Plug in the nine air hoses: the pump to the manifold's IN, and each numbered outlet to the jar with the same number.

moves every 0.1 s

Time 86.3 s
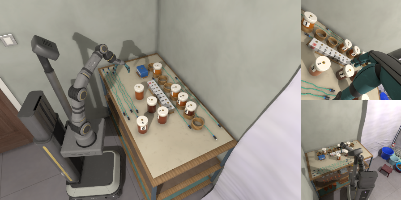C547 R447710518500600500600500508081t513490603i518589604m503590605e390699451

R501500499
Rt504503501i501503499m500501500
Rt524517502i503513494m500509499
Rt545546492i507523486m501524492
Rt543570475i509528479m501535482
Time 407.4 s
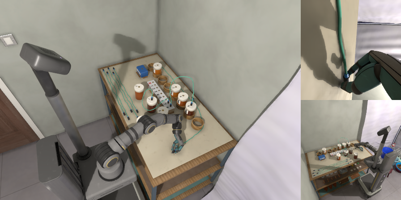C547 R540791405451572451566494425007t510524605i513551606m506536562e493715404

Rt503506500i501493500
Rt502506500i501492499
R499502499t502505499i501492498
Rt503515495i503483493m500500498
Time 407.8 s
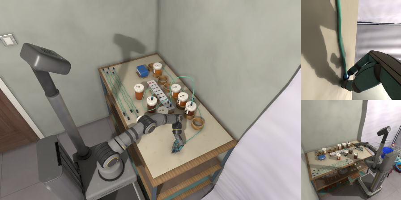C547 R540791405451572451566494425004t510526605i513549607m506536562e493715404

Rt505524490i505475487m500500497
Rt505526489i506473485
Ri506471485m500500497
Rm500500497
hold
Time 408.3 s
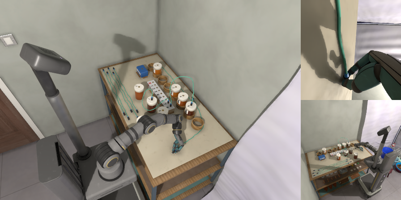C547 R540791405451572451566493425001t511528604i513548606m506536558e493715404

Rm500500497
hold
hold
Rm500500498
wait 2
R500501500500500500500t502513496i503485494
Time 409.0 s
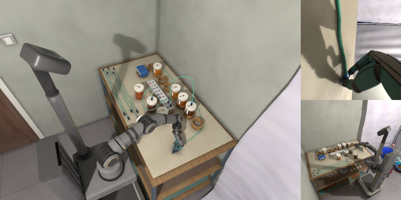C547 R540791405451572451566493425002t511528604i513548606m506537554e493715404

R500500499t500501500i500499500m500500501
R500499499t500499500i500501500
R501498499t500499500i499502500
R501496499t500499499i499502499
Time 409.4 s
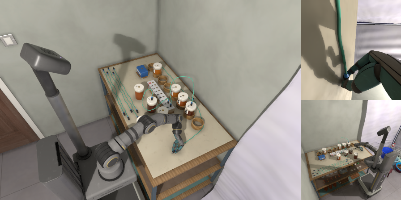C547 R540791405451572450566493425005t511526605i513551607m506537555e493715404

R500494499t500498499i499502499
R500487499t501492500i499510499m500500502
R500481499t502492500i500509499
R500481500t502495501i500506500m500500506
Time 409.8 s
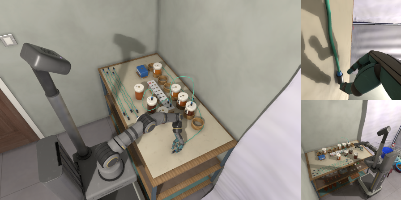C547 R540786405451572451566493425016t512520604i512559605m506537556e493712404

R499488500t501500500i500501500
R499495500m500500505
Rm499500502
Rm499500502
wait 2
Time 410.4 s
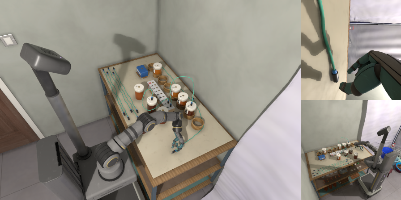C547 R540784405451572451566493425014t512521604i512559606m505536562e493709404

R499498504500501500500
R498496507500502500500
R498496507
hold
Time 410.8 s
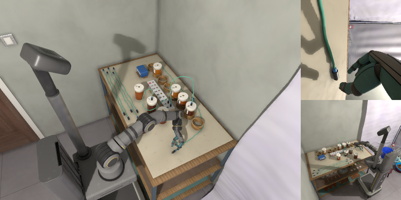C547 R539783407450572451565493424014t512521604i512559606m505536562e492710404

R500499501
hold
hold
R501509499501500501500
R501518498e500513502
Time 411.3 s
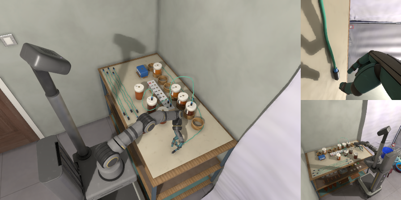C547 R539785408450572452565494424014t512521604i512559606m505536562e492711404

R500521498
R500517499
R500511499
R500509499
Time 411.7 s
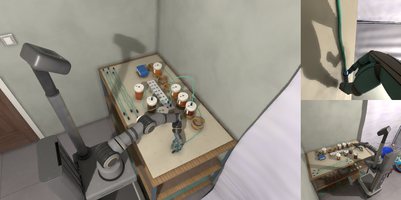C547 R539791407450572452565494424014t512521604i512559606m505536562e493716405

hold
hold
R500502499
Rt502501501i500496500
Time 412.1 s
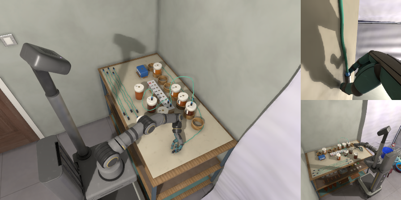C547 R539791407450572452565494424014t511521604i512559606m505536562e493717405

Rt502504501i500494500
Ri500494500
Rt502506500i500493500
Rt502507500i501494500
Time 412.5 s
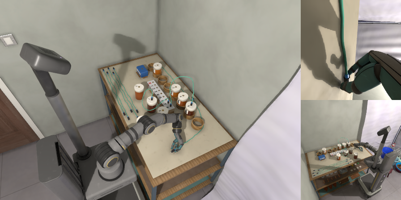C547 R539791408450572452565495424009t510523605i513552606m505536563e493717405

Rt503508500i501493500
Rt503508499i501493499
Ri501492499
Rt503512497i502488496m500500499
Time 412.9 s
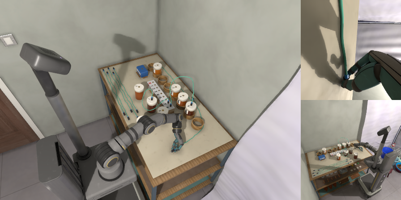C547 R539791407450572452565494424004t511527605i513550607m505536563e493717405

Rt504521493i504479491m501500497
Rt505528488i506472485
Rm500500497
Rt505527488i506472486m500500497
hold
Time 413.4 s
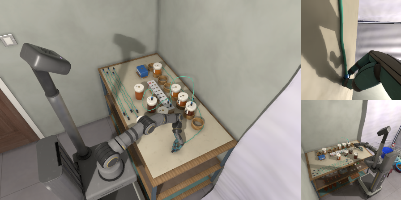C547 R540791407450572452565494424001t511529605i513549606m505537558e493717405

Rm500500497
hold
hold
Rm500500498
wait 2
Ri506471485m500500498
Re495501506
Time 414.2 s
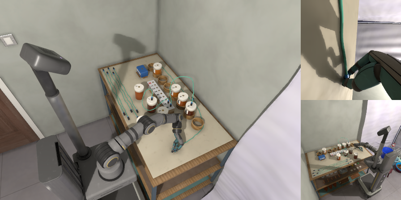C547 R540791407450572452565494424001t511529605i513549606m505537554e493717405

Re492502510
Re490503512
R499500499m500501499e490500510
R499495499e490495508
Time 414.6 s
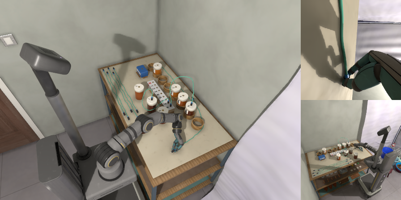C547 R539791407450572452565494424001t511529605i513549606m505537553e490718408

R499486498500500499500
R499472496500500498500t504524490i505473487
R498458492500499496500t503517494i504480492
R497447485500497494500t503513496i503484494
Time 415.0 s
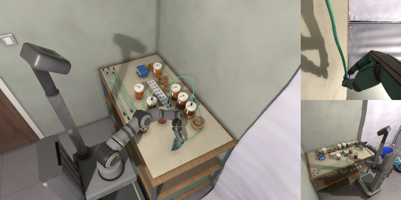C547 R539781406452573452565492424002t510529605i513549606m505538553e487709410

R495441479499496491500e474437496
R493439472499495487500t503516495i503481493e467435492
R492440468499494485500t503519493i502479491e462438486
R492442465499493483500t504522491i500477489e460440479
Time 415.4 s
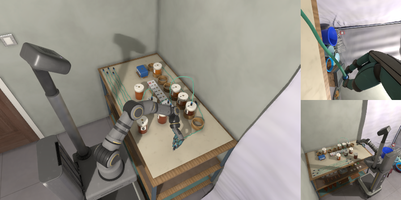C547 R537761396467579449568482429000t508529604i519546606m505538553e477687407

R491445465499492483500t507524490i498477488e460446473
R491447467499492483500t510526489i501474486e462452469
R491450469500491483500t512527488i503474485
R492451472500491484500t513527489i504474486
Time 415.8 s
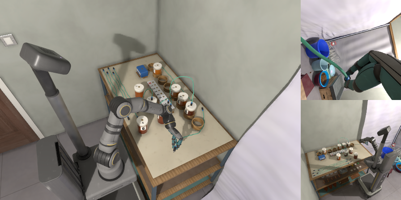C547 R535743385490584447569467436000t505529604i515546606m505538553e463669396

R492452473500491484500t514527488
R491452474500491484500
R490451475500490484500
R489451476500489484500
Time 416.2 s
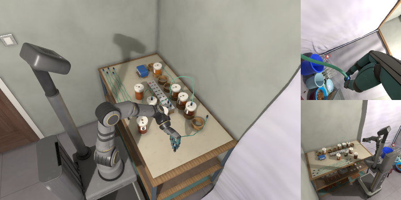C547 R532726376513584448569455444000t506529604i514546606m505538553e453658377

R489450477500489484500t515528488
R488450479500489483500
R487449480500489483500
R485449482500488484500
